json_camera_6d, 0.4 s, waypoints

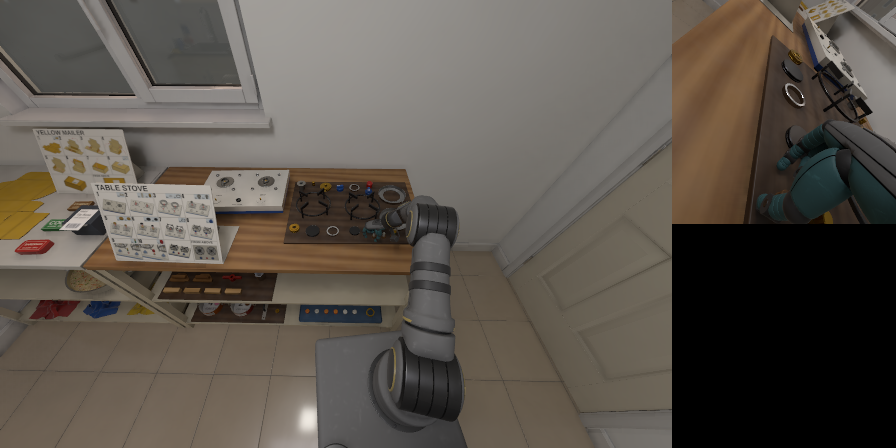R 143 57 923, -1 66 75, -88 -35 30, 18, tips 13 18 104, 13 60 105, 5 36 62. Base. Head -6 49. Camera 753, 0 -66 -75
{"arm": {"position": [0.143, 0.057, 0.923], "rotation": [-0.467, 0.663, -0.585, -0.884, -0.355, 0.304], "gripper": 0.018, "thumb": [0.013, 0.018, 0.104], "index": [0.013, 0.060, 0.105], "middle": [0.005, 0.036, 0.062]}, "base": [0.000, 0.000, 0.000], "head": [-0.099, 0.851]}

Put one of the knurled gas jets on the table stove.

{"arm": {"position": [0.143, 0.046, 0.912], "rotation": [-0.467, 0.663, -0.586, -0.884, -0.354, 0.304], "gripper": 0.018, "thumb": [0.012, 0.018, 0.105], "index": [0.012, 0.060, 0.105], "middle": [0.005, 0.036, 0.062]}, "base": [0.000, 0.000, 0.000], "head": [-0.100, 0.850]}
